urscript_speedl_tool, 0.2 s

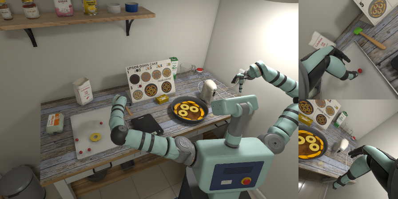R 577 622 938, 0 100 0, -9 0 100, 81, tips 13 -10 103, 18 89 104, 3 90 105. L -190 858 919, 1 100 0, 50 0 -87, 20, tips 13 -16 104, 13 -62 106, 5 -36 62. Base. Camera 964, 2 62 78, 100 -4 0

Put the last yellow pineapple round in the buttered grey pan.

speedl(in_tool([0.002, 0.000, 0.000, 0.00, 0.00, 0.00]), a=5) # right
rq_move(0) # right
set_thumb([0.000, 0.000, 0.000]) # right
set_index([0.000, 0.000, 0.000]) # right
set_middle([0.000, 0.000, 0.000]) # right
speedl(in_tool([-0.244, 0.019, -0.001, 0.01, -0.01, -0.06]), a=5) # left
rq_move(192) # left
set_thumb([0.000, 0.000, 0.000]) # left
set_index([0.000, 0.000, 0.000]) # left
set_middle([0.000, 0.000, 0.000]) # left
set_base([0.000, 0.000, 0.00])
